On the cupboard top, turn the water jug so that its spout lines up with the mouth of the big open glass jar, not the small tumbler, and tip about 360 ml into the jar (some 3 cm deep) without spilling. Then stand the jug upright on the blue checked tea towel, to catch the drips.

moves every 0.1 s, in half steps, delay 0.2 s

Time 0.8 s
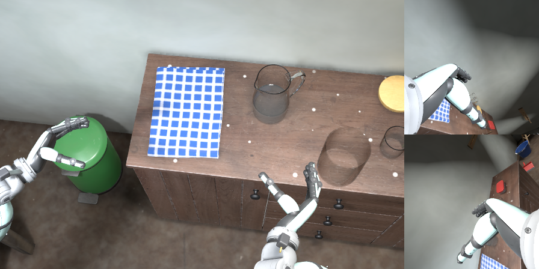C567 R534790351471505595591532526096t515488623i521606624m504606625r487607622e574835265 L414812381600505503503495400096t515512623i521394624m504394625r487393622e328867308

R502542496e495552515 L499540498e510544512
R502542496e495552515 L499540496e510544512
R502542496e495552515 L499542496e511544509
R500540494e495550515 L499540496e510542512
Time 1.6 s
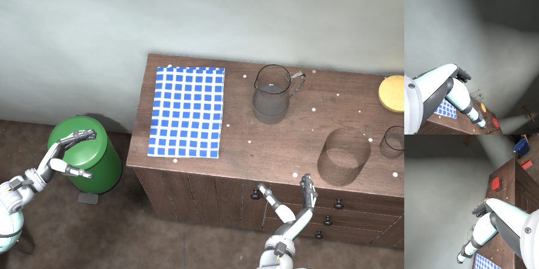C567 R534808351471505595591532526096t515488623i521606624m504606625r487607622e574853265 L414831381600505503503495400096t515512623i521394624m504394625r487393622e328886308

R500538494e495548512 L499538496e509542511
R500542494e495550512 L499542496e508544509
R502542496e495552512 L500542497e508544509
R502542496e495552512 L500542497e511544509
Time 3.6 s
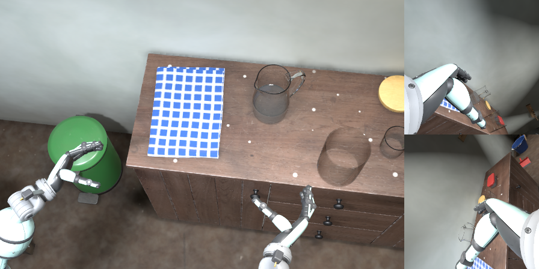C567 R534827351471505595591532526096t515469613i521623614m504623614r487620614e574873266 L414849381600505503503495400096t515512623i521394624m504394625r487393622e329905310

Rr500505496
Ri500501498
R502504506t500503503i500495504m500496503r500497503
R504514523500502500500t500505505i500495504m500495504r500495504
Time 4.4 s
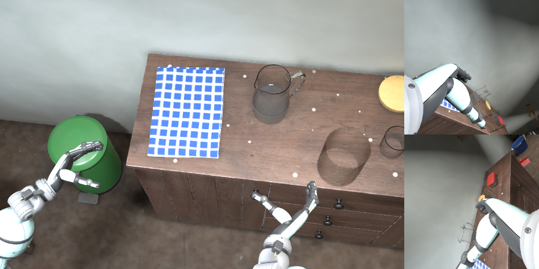C567 R536832360472507596592532524096t515469611i521624611m504625612r487625609e572876270 L414849381600505503503495400096t515512623i521394624m504394625r487393622e329905310

R508552588499510493500t500502501
R506550590499510490500t500506503i500496502m500496502
R500550589498512489500t500499499i500501500m501500500
R498548589500514487500t500502502i500499501m500499501e451528569
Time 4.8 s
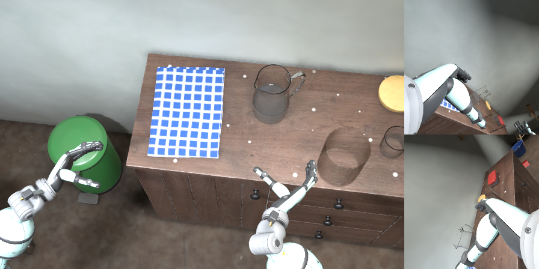C567 R538843379478509597594527518096t515472613i521623612m504624613r487625610e566883280 L414849381600505503503495400096t515512623i521394624m504394625r487393622e328905309

R493546593500516484500t500495497i500503499m500502499e445522574
R489542594501520483500t500497498e436518579
R483536594500524482500m500501500e426514585
R479532595499526480500e415504591
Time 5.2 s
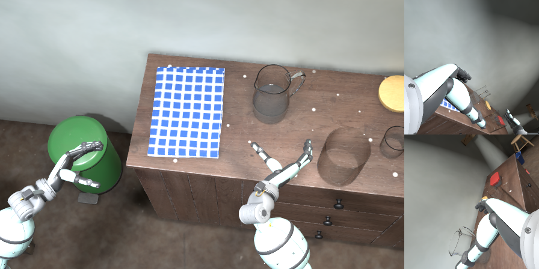C567 R537854399491512599598517507096t515471613i521624613m504624613r487624610e556887293 L414849381600505503503495400096t515512623i521394624m504394625r487393622e328905309

R475534593497528481500e405496592
R470538591495530485500e394488591
R471548577495528488500e398488577
R480560559493520492500e415494555
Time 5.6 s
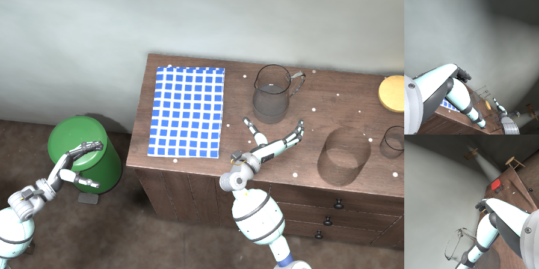C567 R533862420512514598599504487096t515470612i521624612m504625614r487624610e539887310 L414849381600505503503495400096t515512623i521394624m504394625r487393622e328905309

R491562539495512497500e436500534
R498552523
R499534508
R500516500
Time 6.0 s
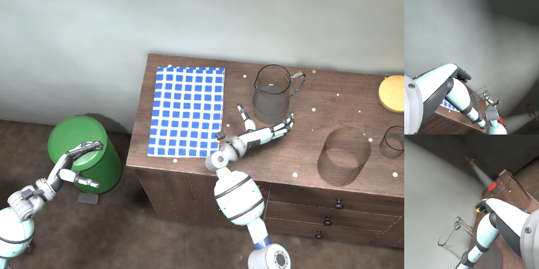C567 R530874430522517596597500478096t515470612i521624612m504625614r487624610e527887317 L414849381600505503503495400096t515512623i521394624m504394625r487393622e328905309

R500500497
hold
hold
hold
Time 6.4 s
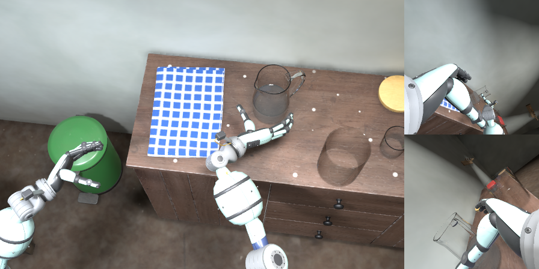C567 R530877430522517596597500478096t515470612i521624612m504625614r487624610e527888316 L414849381600505503503495400096t515512623i521394624m504394625r487393622e328905309

hold
R499494493
hold
hold
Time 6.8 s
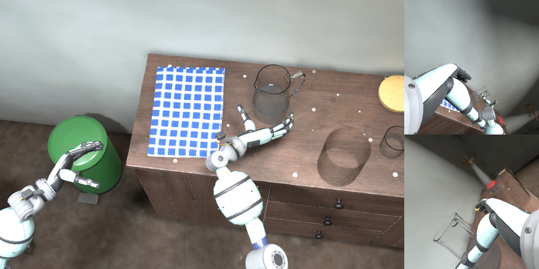C567 R530876430522517596597500478096t515470612i521624612m504625614r487624610e527888316 L414849381600505503503495400096t515512623i521394624m504394625r487393622e328905309

hold
R502502506
R509506516
R515514527
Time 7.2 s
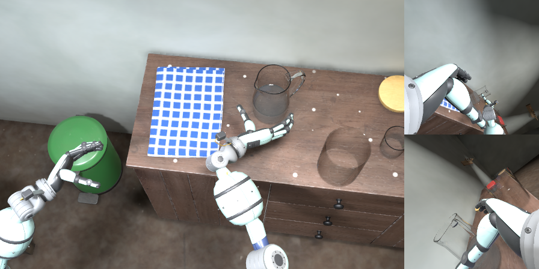C567 R530877431522517596597500478096t515470612i521624612m504625614r487624610e526888317 L414849381600505503503495400096t515512623i521394624m504394625r487393622e328905309

R520522533
R521522540
R519514547
R515504545
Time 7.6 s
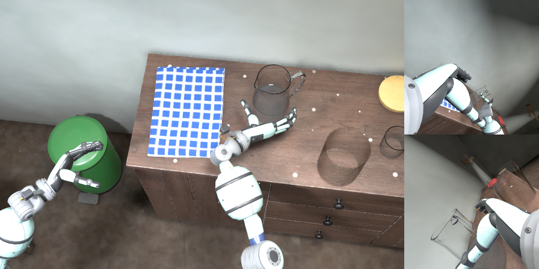C567 R534881439522517596597500478096t515470612i521624612m504625614r487624610e522885320 L414849381600505503503495400096t515512623i521394624m504394625r487393622e328905309

R514494538
R517482525503504500500
R512490511e418448531
R497500497500500500500e435474522
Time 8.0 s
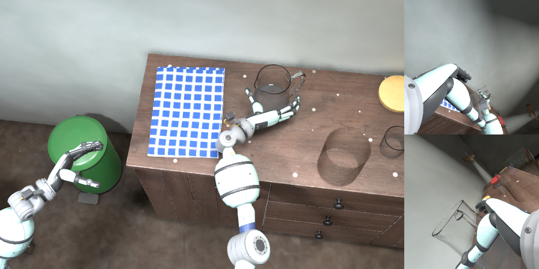C567 R538881449523516596597500477096t515470612i521624612m504625614r487624610e511876326 L414849381600505503503495400096t515512623i521394624m504394625r487393622e328905309

R488512489
hold
R500496482
R499492480500500500500
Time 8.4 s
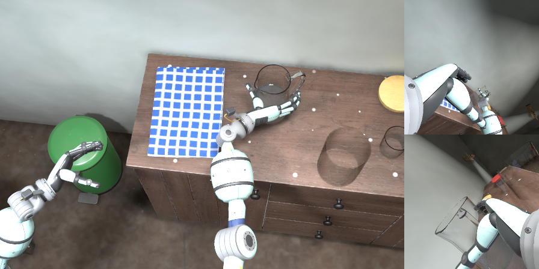C567 R537882451523517596597500477096t515469612i521624612m504625614r487624610e505875328 L414849381600505503503495400096t515512623i521394624m504394625r487393622e328905309

hold
L500498497
hold
hold
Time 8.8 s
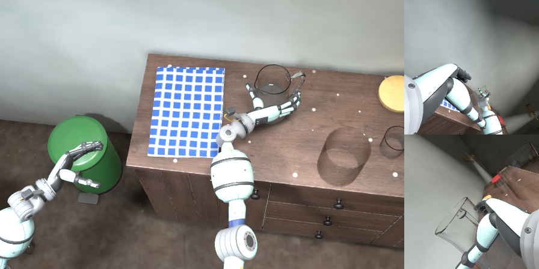C567 R537882451523517596597500477096t515469612i521624612m504625614r487624610e506875327 L414849381600505503503495400096t515512623i521394624m504394625r487393622e328905309

R498496483
hold
R497498484
hold
hold
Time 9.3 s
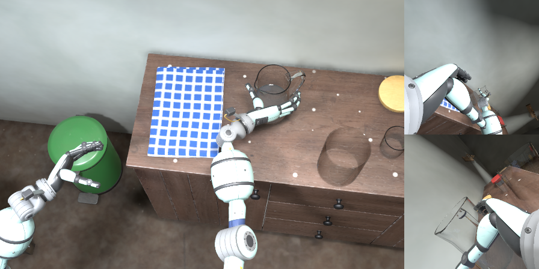C567 R537882451523517596597500477096t515469612i521624612m504625614r487624610e506875328 L414849381600505503503495400096t515512623i521394624m504394625r487393622e329905309

hold
Rt500501501i500497502m500497502r500499501
Rt500504503i500494504m500494504r500496504
Ri500494504
Rt500504503i500495504m500495504r500495504
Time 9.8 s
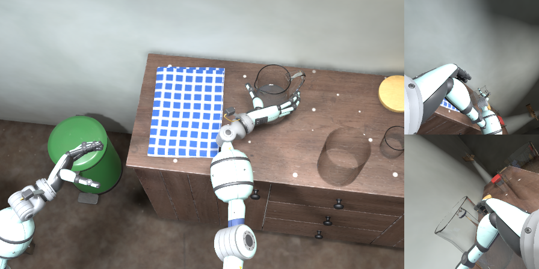C567 R537882451523517596597500477096t515471613i521621614m504622615r487623611e505875328 L414849381600505503503495400096t515512623i521394624m504394625r487393622e329905309

Rt500502501i500496503m500495503r500494504
Rt500502501i500495503m500495503r500494504
Rt500502501i500494503m500495503r500494504
Rt500504502i500495503m500496503r500494503
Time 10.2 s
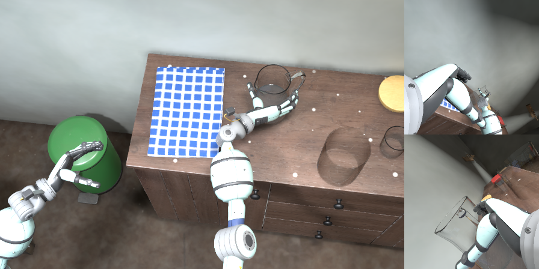C567 R537882451523517596597500477096t515475616i521615618m504615620r488617616e505875328 L414849381600505503503495400096t515512623i521394624m504394625r487393622e329905309

Rt500504503m500496503r500494503
Rt500504503i500497503m500495503r500494503
Rt500504503i500496503m500495503r500495502
Rt500504502i500494503m500494502r500495501
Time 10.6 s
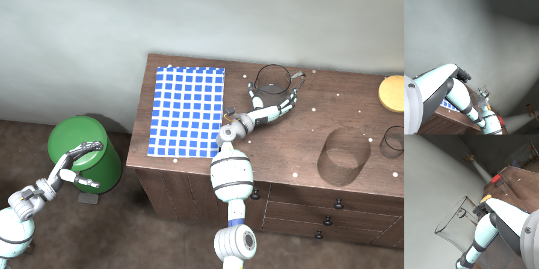C567 R537882451523517596597500477096t515479619i521611622m504610624r488609620e505875328 L414849381600505503503495400096t515512623i521394624m504394625r487393622e329905309

Rt500506503i500497501m500494501r500496501
Rt500506503m500494500r500495500
Rt500501500m500495500r500494500
Rm500495500
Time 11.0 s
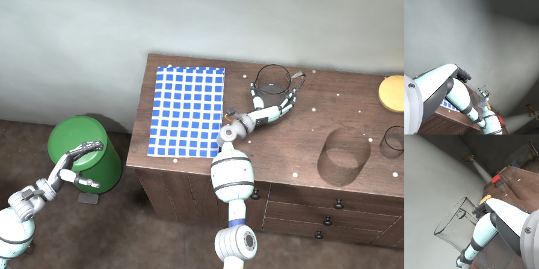C567 R537882451523517596597500476096t515481620i521609623m504603625r488604622e505875328 L414849381600505503503495400096t515512623i521394624m504394625r487393622e329905309

Rm499500500r500500501
Rt501526509i500490503m500497500r500497501
Rt501540511i500483505m500494501r500496501
R498496483t501538510m500492500r500497501
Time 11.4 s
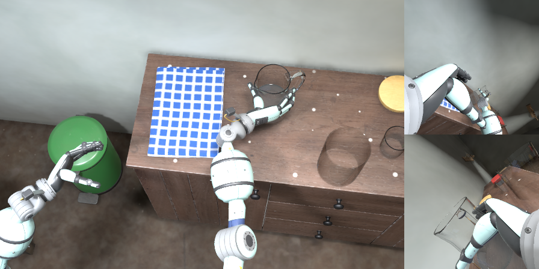C567 R537882451523517596597500477096t514476617i521609623m504602625r488603621e505875328 L414849381600505503503495400096t515512623i521394624m504394625r487393622e329905309

Rt501534508i500482505m500491500r500495501
Rt500528506i499482505m500490500r500493501
Ri499482505r500494501
hold
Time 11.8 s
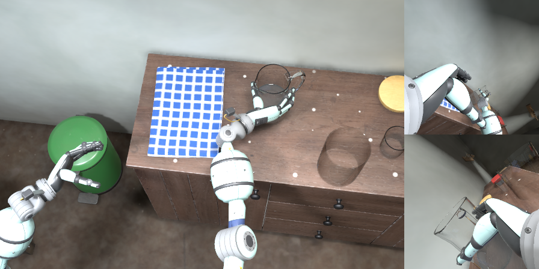C567 R537882451523517596597500477096t515484622i521607624m504601625r488602622e506875328 L414849381600505503503495400096t515512623i521394624m504394625r487393622e329905309

Rt499530506i500484504
Rt499532506i500484504
hold
Rt499533506i500482505r500494501
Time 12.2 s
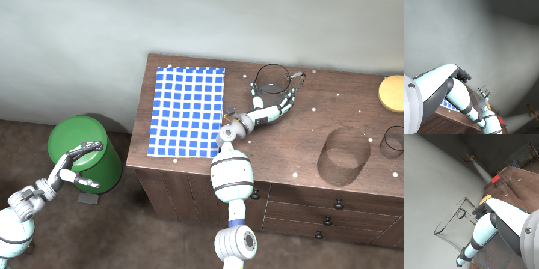C567 R537882451523517596597500477096t515484621i521607624m504600625r488602622e506875328 L414849381600505503503495400096t515512623i521394624m504394625r487393622e329905309

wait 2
R497490484t499534506m500490501
R496486483500498500500
R493480482500494500500t500536506i500482504
R489472478500488500500
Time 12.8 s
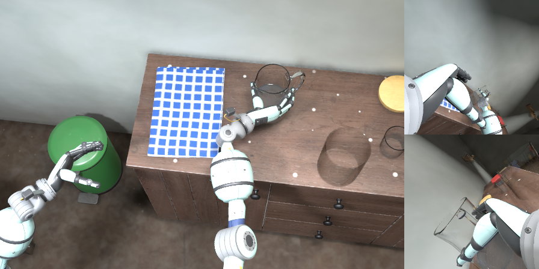C567 R537882451523517596597500477096t514484622i520605624m504600626r487602622e506876327 L414849381600505503503495400096t515512623i521394624m504394625r487393622e329905309

R488468474500484500500t502538506i500481504m501488500r501493501
R489468472502484499500e518524487
R493472477500488497500t506538506m501487500r502491502
R493474482500490497500
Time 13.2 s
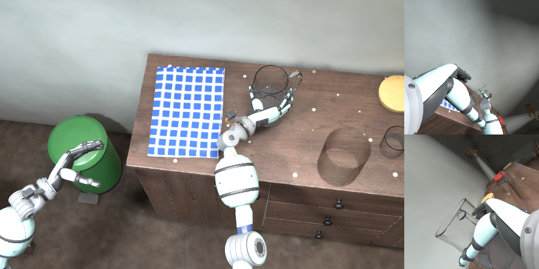C567 R535879448514518597599501486096t509486622i520603625m503601626r487603621e514884323 L414849381600505503503495400096t515512623i521394624m504394625r487393622e328905309

Rt509537506r501491502
hold
hold
hold
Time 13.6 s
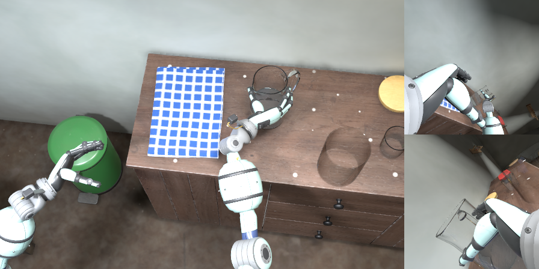C567 R535878447510518598600500490096t511486622i519603625m503601626r486603622e516887321 L414849381600505503503495400096t515512623i521394624m504394625r487393622e329905310

hold
R497484490t508537506m502486500
hold
R498484491
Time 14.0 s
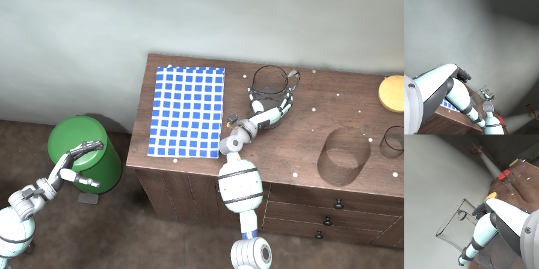C567 R534877447510517598600500490096t512486622i519603625m503601626r486603622e516887321 L414849381600505503503495400096t515512623i521394624m504394625r487393622e329905310

hold
hold
R494488487500494500500t506536505
R492484481500486500500
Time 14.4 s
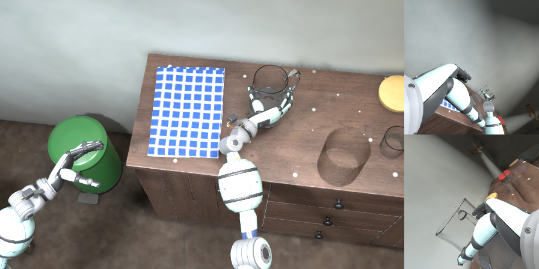C567 R535877447510517598600500490096t513486622i519603625m503601626r486602622e516886321 L414849381600505503503495400096t515512623i521394624m504394625r487393622e329905310

R489482475500478500500
R488482471502472499500
R485482468502468499500
R484482466502466499500t504534505
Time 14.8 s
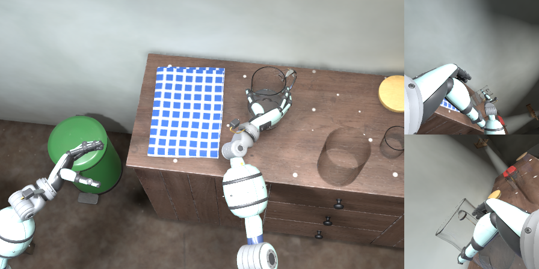C567 R532876444495517598600500505096t514487622i519604625m503601626r486602622e523891317 L414849381600505503503495400096t515512623i521394624m504394625r487393622e329905310

R484482466503464500500
R484486466503464500500e547500472
R485486468503464500500e549490474
R485486468502464499500e546486477
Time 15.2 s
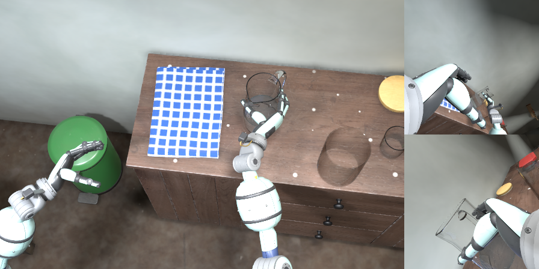C567 R528874438471516594596500529096t513487622i519603625m503601626r486602622e534895308 L414849381600505503503495400096t515512623i521394624m504394625r487393622e329905310

R487486466501466502500e543482476
R485488468501466502500e543474479
R485488468503464500500e544466481
R485488468503464500500e544458483
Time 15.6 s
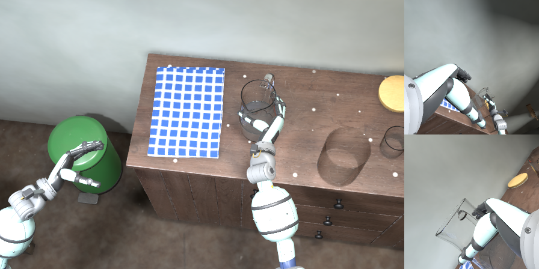C567 R524874432448515584585500552096t513487622i519603625m503601626r486602622e545893301 L414849381600505503503495400096t515512623i521394624m504394625r487393622e329905310

R487488466503464500500e544448486
R485488468501466502500e542434490
R488488471501472502500e534430497
R487490472501476502500
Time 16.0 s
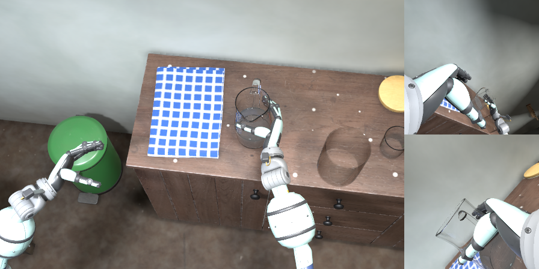C567 R520874426428513568569500572096t512487622i519603625m503601626r486602622e556884295 L414849381600505503503495400096t515512623i521394624m504394625r487393622e329905310

R485490473501478502500
R485490479501482502500t506533505i501483504r501491502
R483488486504486502500
R488488486503490500500
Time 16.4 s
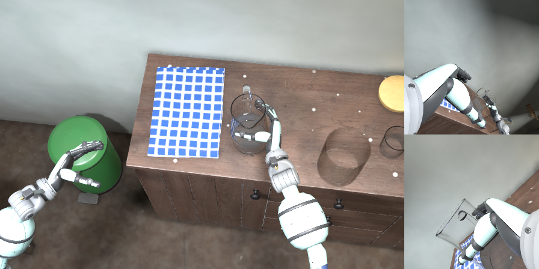C567 R516874422418512555556500583096t512487622i519604625m503601626r486602622e562870293 L414849381600505503503495400096t515512623i521394624m504394625r487393622e329905310

R503486482
R510480478503496500500
R503484482503492500500
R493486485501490502500
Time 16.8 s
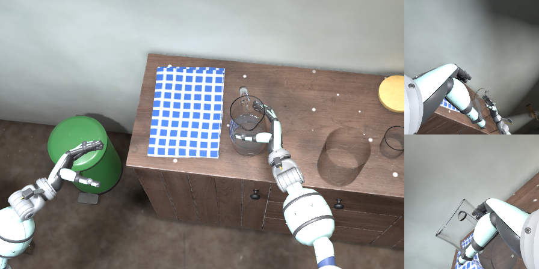C567 R517874421415511551552500586096t513486622i520604625m503600626r486602622e563854294 L414849381600505503503495400096t515512623i521394624m504394625r487393622e329905310

R487486488502488499500
R486488480503480500500
R484490472503470500500
R481492466501466502500
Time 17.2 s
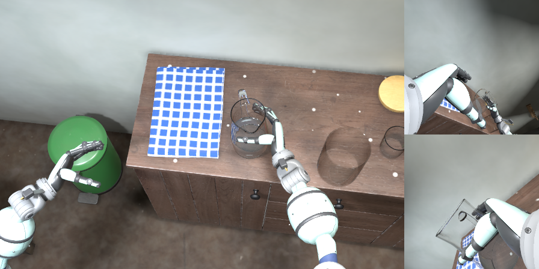C567 R516875419410511542542499591096t512486622i520604625m503600626r486602622e561846296 L414849381600505503503495400096t515512623i521394624m504394625r487393622e329905310

R480492467501466502500e469500540
R481498469501468502500e472518538
R482502470501472502500t506532506i500483504r502493501e473524536
R484506472500476500500e475526532
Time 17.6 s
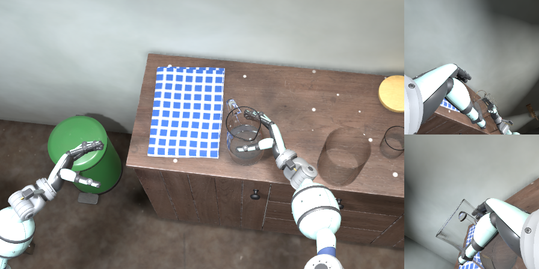C567 R512876412402509519519499598096t513486622i520604625m503600626r486602623e558843299 L414849381600505503503495400096t515512623i521394624m504394625r487393622e329905310

R485506473502482499500e479528528
R489512478502490499500
R493512485501496502500
R495504491
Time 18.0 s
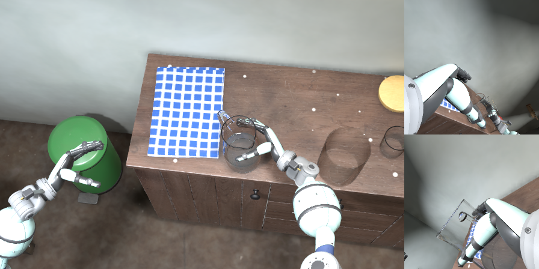C567 R509879407401509506506499600096t513484621i519604625m503599626r486601622e558847301 L414849381600505503503495400096t515512623i521394624m504394625r487393622e329905310

hold
hold
R499502493
R505502490
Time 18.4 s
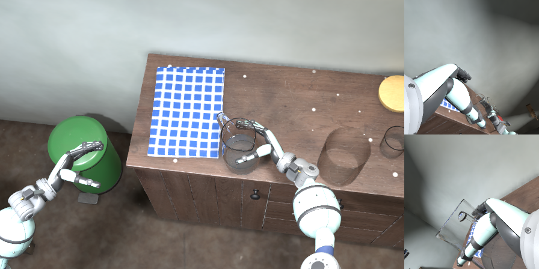C567 R509880407401508506506498600096t514484622i520604625m504599626r487601622e558848301 L414849381600505503503495400096t515512623i521394624m504394625r487393622e329905310

R511500491t504533506i499483504m501488501
R508498491
R505498490
R501496492
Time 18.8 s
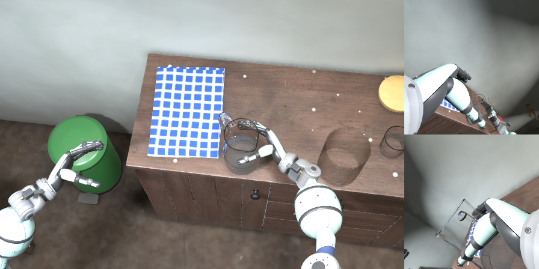C567 R511880407401508506506498600096t513485622i519605625m504599626r487601622e558848300 L414849381600505503503495400096t515512623i521394624m504394625r487393622e329905310

hold
hold
hold
Re484516519
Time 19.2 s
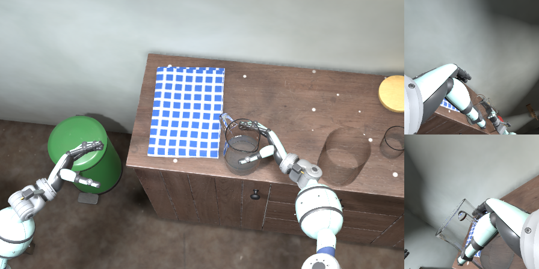C567 R512880407400508506506498600096t514485622i519604625m504599626r487601623e558848300 L414849381600505503503495400096t515512623i521394624m504394625r487393622e329905310

Re487524519
Re489528515
Re487532516 Le511502509
R498500494t503525505i501486503m500490500r500495501
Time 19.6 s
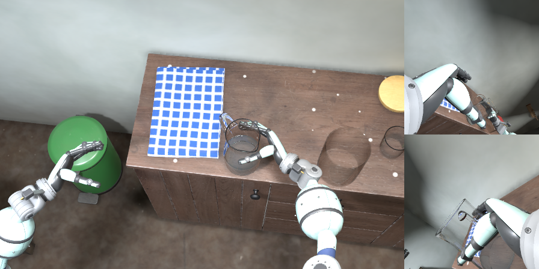C567 R512880407400508506506498600096t514485622i519604625m504599626r487601623e559851299 L414849381600505503503495400096t515512623i521394624m504394625r487393622e329905309

Rt501509503i500495502m500496501r500498500e484522519 Le511498509
Rt499500500i499500500m500501500r500501500
R498498491499500498500
Rt500502500i500501500m500501500r500501500
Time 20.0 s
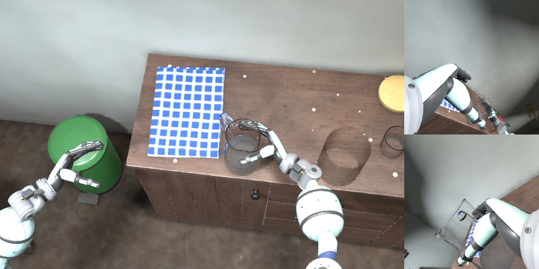C567 R512880407400508506506498600096t513482621i519606624m504600627r487601622e560854298 L414849381600505503503495400096t515512623i521394624m504394625r487393622e329905310

R499500493499502498500t501500500m500501500r500501500
R500500494499504498500t501499499i501501499m500502500r500503500
R502500493502508499500t499495496i501509495m500509497r500508497
R506500492502512499500t501491493i502511493m500513494r500510495
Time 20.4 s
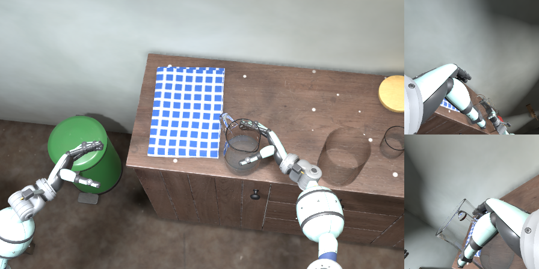C567 R512880406401508507507499600096t513481620i519608623m504602627r487604622e561854298 L414849381600505503503495400096t515512623i521394624m504394625r487393622e329905310

R508500491499516498500t507489490i502514488m500511493r500512492
R511500491499520498500t506488491i502512489m500510493r500513491
R512500490500526497500t502494496i501508493m500511492r501508494
R514502488500530497500t499499501i500503499r500508495
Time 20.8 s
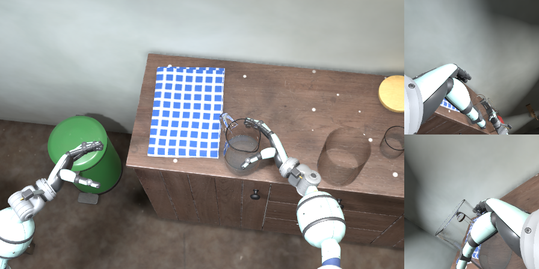C567 R513880406402509518518499598096t518469610i521621613m504615619r487617615e564854293 L414849381600505503503495400096t515512623i521394624m504394625r487393622e329905310

R513500484499534498500
R510500481497534497500t497502501r500503498
R506502479497530497500t498501501
R501502483497524497500t499501500
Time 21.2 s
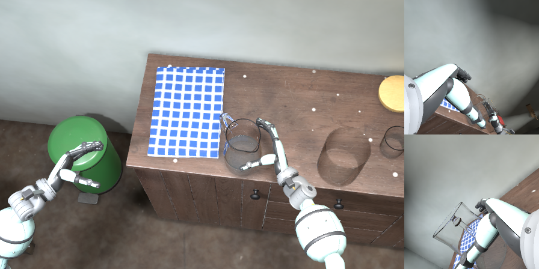C567 R517880404409512540540499592096t516468612i521624612m504624614r487625610e570859282 L414849381600505503503495400096t515512623i521394624m504394625r487393622e329905310

R498502486497520497500
R497498487497520497500
R497498484497524497500
R497498481499526498500
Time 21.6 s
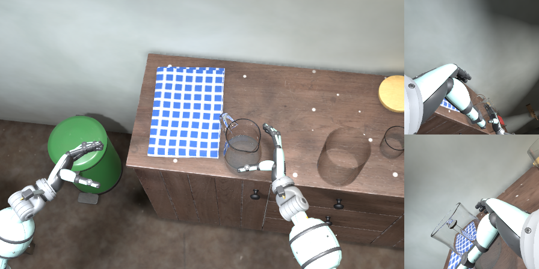C567 R518881402417516554554499584096t515469612i521624612m504624613r487625610e571873276 L414849381600505503503495400096t515512623i521394624m504394625r487393622e329905310

R499498480497530497500
R496498480497534497500e468568509
R492498478496538495500
R489498478496538498500
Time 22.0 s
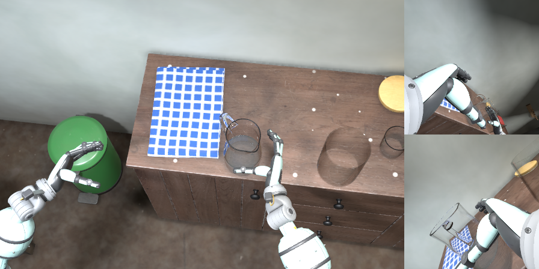C567 R518881399431519570571499570096t515469612i521624612m504624613r488625610e567887273 L414849381600505503503495400096t515512623i521394624m504394625r487393622e329905310

R487496479496538498500
R484498482496538498500
R481498484499538498500
R478498487499538498500e443538557
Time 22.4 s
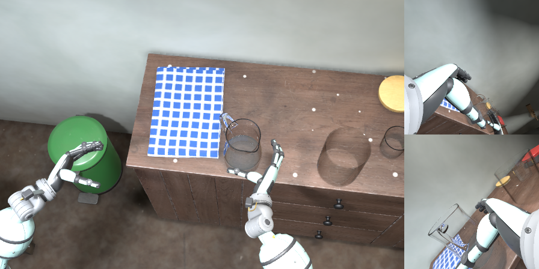C567 R518881396454523586588500548096t515469612i521624612m504624613r488625610e560897277 L414849381600505503503495400096t515512623i521394624m504394625r487393622e329905309

R475498490500538500500e442532561
R475496492500538500500
R475498495500538500500
R475498498502538499500
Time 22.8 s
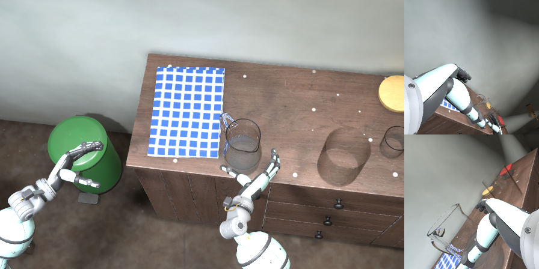C567 R515881394479524595598500521096t515469612i521624612m504624613r488625610e550904286 L414849381600505503503495400096t515512623i521394624m504394625r487393622e329905310

R476496500504536499500
R474496501504536499500
R477496501503538500500e412514554
R477496501503538500500e404516548
